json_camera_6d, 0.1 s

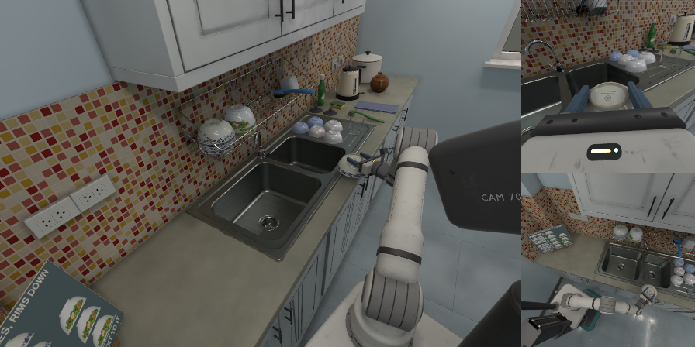R 450 -77 1243, -44 -41 80, 89 -31 34, 71. Base. Camera 1630, -8 -80 -59
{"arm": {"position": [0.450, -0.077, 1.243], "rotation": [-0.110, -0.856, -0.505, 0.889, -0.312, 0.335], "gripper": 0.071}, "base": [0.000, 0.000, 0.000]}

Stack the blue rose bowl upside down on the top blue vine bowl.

{"arm": {"position": [0.428, -0.098, 1.223], "rotation": [-0.112, -0.856, -0.505, 0.881, -0.320, 0.348], "gripper": 0.060}, "base": [0.000, 0.000, 0.000]}
